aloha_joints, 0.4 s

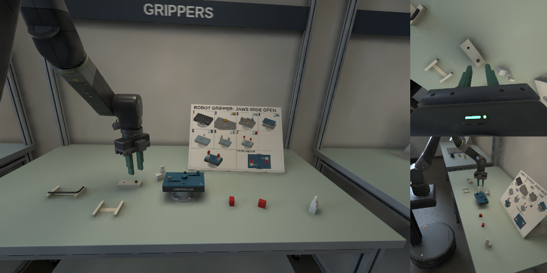R joints -4 46 84 -1 50 122, 583 -35 71, 0 -1 -100, 89 -46 0, 30. Torso joints 497. Base. Camera -1 -278 396, 95 0 -32, 1 -100 4
[-0.062, 0.801, 1.463, -0.011, 0.881, 2.122, 0.27, 0.497, 0.000, 0.000, 0.000]

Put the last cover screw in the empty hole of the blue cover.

[-0.065, 0.821, 1.463, -0.006, 0.861, 2.098, 0.29, 0.497, 0.000, 0.000, 0.000]
